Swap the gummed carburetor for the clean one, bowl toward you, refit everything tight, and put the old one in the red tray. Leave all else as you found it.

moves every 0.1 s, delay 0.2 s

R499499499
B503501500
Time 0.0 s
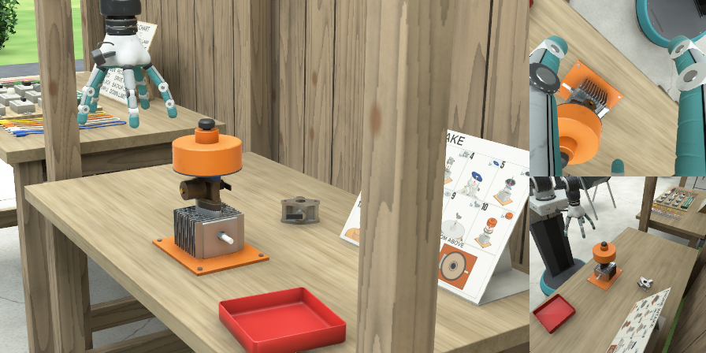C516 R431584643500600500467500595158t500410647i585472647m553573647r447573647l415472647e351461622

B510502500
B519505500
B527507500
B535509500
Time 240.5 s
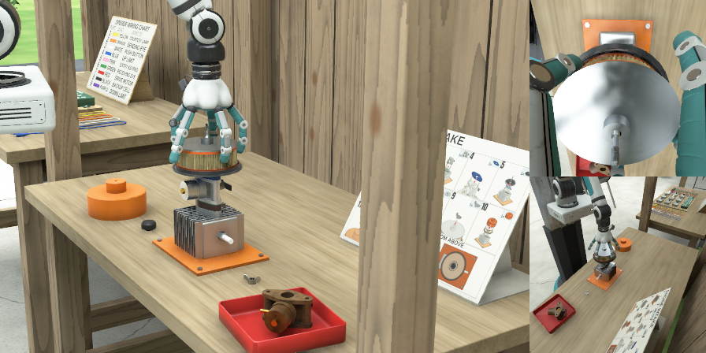C516 R468610668500600500593500463120t500429647i590471645m539553647r460554647l406470644e408466654

R499501499
R499501499
hold
R499499499
hold
R499499499
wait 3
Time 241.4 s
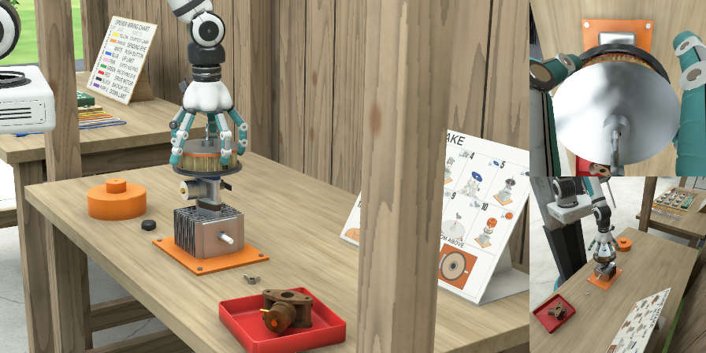C516 R468610668500600500593500463120t500430647i590471645m539553647r460554647l407470644e408467654

R499500499t500511500i499500500m494490500r506492500l500500499
Rt500507501i503499499m497494501r503496501l497499498
Rt500497502i511496494m501501502r499502502l490497493
Rt500489501i513495492m509512501r491512501l485495490
Rt500482499i513496492m511516500r490514500l485495488
Ri512496491r492512499l489496491
Ri511497491m506508498r494509498
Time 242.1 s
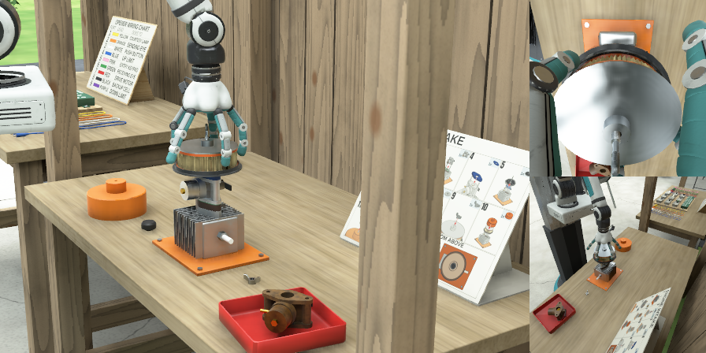C516 R468611668500600500593500463143t500419648i602467638m546563648r453564649l393465634e408467654

Rt500499500i505498495m504505499
Rt500499500l496499496
Ri504499496
R500497499t500504500m498498500r501499500l498499498
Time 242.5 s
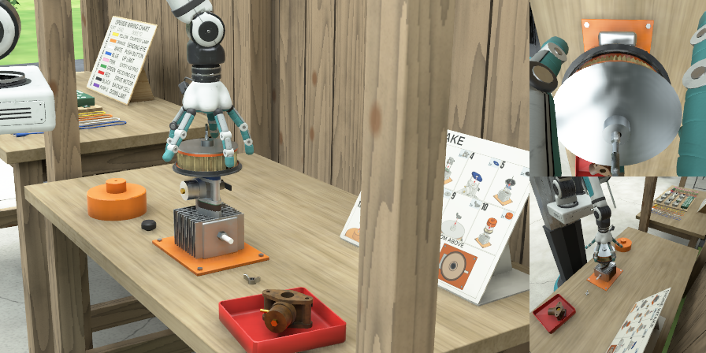C516 R468611668500600500593500463158t500411647i608465633m553573647r448572647l389464631e408467654

R499490499t500508500m496495500r503496500
R499481499t500511500m495493500r505493500
R499473499t500510500m494492500r506492500l498500498
R499466499t500508500m494492500r506491500
R500459499500499500500t500506500m494491500r506491500
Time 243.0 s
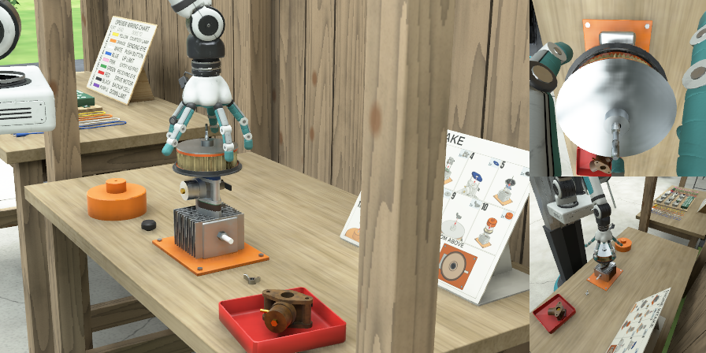C516 R468605668500600500593500463147t500420647i609465633m548566647r452567647l388463630e403464653

R501454497500496500500t500504500m494492500r506491500
R505453489500488501500t500504500m494491500r506491500
R511457478500481501500t500506500m494491500r506491500
R518470466500478500500t500507500m493491500r507491500
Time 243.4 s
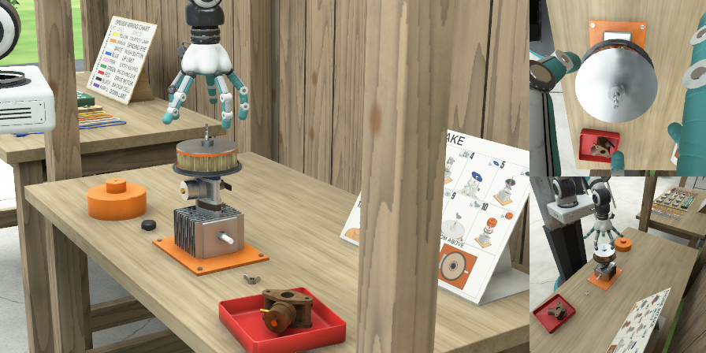C516 R469589668501600500594499466127t500428647i609465633m542557647r458557647l390464632e393460650

R523485459500478500500t500508500m493491500r507491500
R524502457500478501500t500508500m493491500r507491500
R523517458499477500500t500508500m493491500r507491500
R520529462499477499500t500508500m493491499r507491499
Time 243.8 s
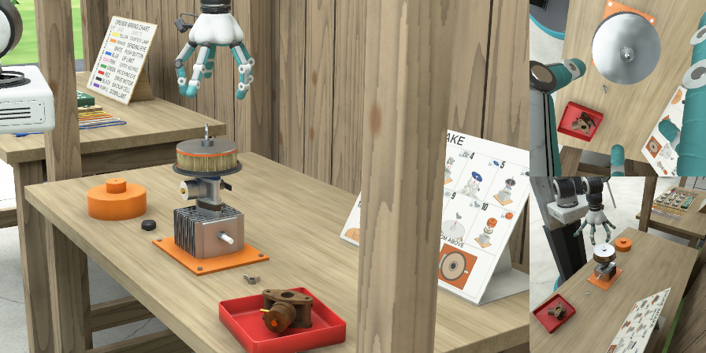C516 R477576652500600501600500501101t500437647i609465633m533546647r467546647l390464632e393459646

R517536468499478500500t500508500m493490495r507490495
R514542473499478500500t500509500m493490491r507490491
R511546478500477499500t500510499m493491488r506491488
R508549483500477499500t500511496m494492490r506492490
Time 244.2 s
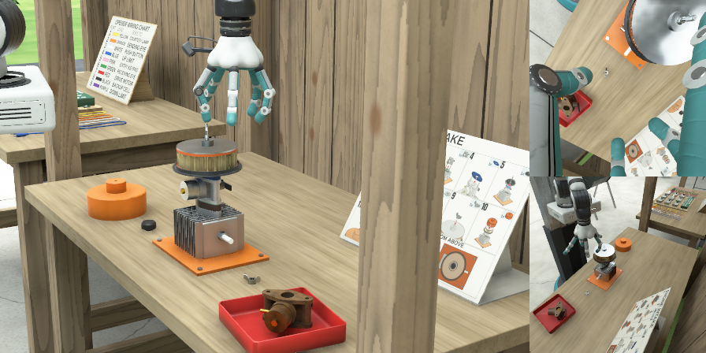C516 R485587638499600501595501531080t500445647i609465633m526536646r474536646l390465632e404464642

R507550486499478499500t500511492m494492494r506492494
R505551489499478499500t500511490m494492498r506491498
R504551491500478499500t500510489m497495499r503495499
R502549493500478499500t500510493m497495500r503496500
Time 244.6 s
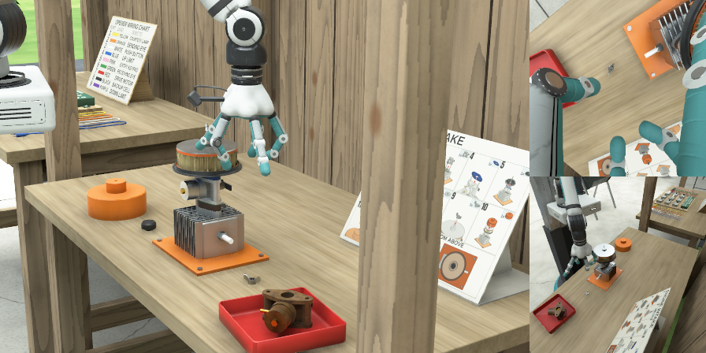C516 R489608630499600500579501562052t500459643i609465632m518525633r482525633l390465632e419473638

R502547495500479499500t500509497m498497500r502497500
R501543497500482499500t500508499
R500538498500484499500t500506500
R499532498499486499500t500498500m499499499r501499499
